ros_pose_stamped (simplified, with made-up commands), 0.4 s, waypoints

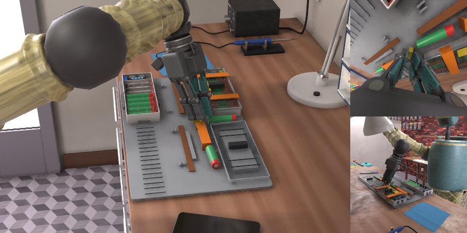R 730 107 46, 26 -29 -92, 76 65 0, 15. Camera 619 -1033 713, 4 86 -51, 100 -6 -2
pose: {position: {x: 0.7301, y: 0.1074, z: 0.0464}, orientation: {x: 0.409, y: 0.890, z: -0.081, w: 0.182}}
gripper: {position: 0.0150}

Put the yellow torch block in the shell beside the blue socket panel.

pose: {position: {x: 0.7294, y: 0.1068, z: 0.0445}, orientation: {x: 0.413, y: 0.889, z: -0.081, w: 0.182}}
gripper: {position: 0.0000}
